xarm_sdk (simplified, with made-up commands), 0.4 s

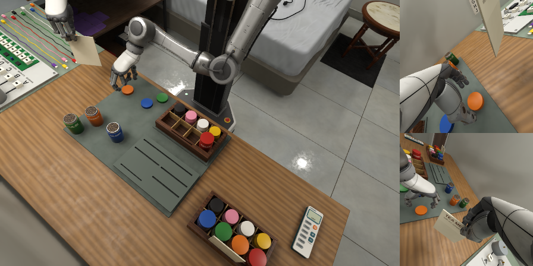R 523 -307 222, 1 0 -100, 77 64 1, 0, tips 18 46 133, 25 60 134, 7 58 132, -11 43 71. L 471 -126 67, 0 0 -100, -100 9 0, 70, tips 12 -8 134, 26 -94 136, 7 -94 135, -11 -43 71. Base. Camera 858 465 770, -47 -24 -85, -59 80 10
right.set_servo_cartesian([523.3, -306.8, 222.1, 179.7, 0.1, 130.1])
right.set_gripper_position(0)
right.move_thumb(17.8, 45.7, 133.3)
right.move_index(24.5, 59.7, 134.1)
right.move_middle(7.3, 58.2, 132.4)
right.move_ring(-10.7, 42.9, 71.4)
left.set_servo_cartesian([471.0, -126.3, 66.8, 179.8, -0.2, -95.3])
left.set_gripper_position(578)
left.move_thumb(11.5, -7.5, 133.8)
left.move_index(25.8, -94.2, 135.6)
left.move_middle(7.2, -94.2, 135.4)
left.move_ring(-10.6, -43.4, 71.4)
base.move(0.0, 0.0, 0.0)

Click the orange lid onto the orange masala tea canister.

right.set_servo_cartesian([523.4, -307.2, 222.0, 179.7, 0.1, 130.1])
right.move_thumb(22.0, 65.9, 124.5)
right.move_index(22.9, 49.8, 130.0)
right.move_middle(6.1, 49.2, 127.6)
right.move_ring(-10.6, 42.9, 71.5)
left.set_servo_cartesian([472.8, -125.8, 33.4, 179.8, -0.3, -95.3])
left.set_gripper_position(451)
left.move_thumb(13.0, -15.1, 133.8)
left.move_index(25.8, -86.1, 135.6)
left.move_middle(6.6, -85.4, 135.4)
left.move_ring(-10.6, -43.4, 71.5)
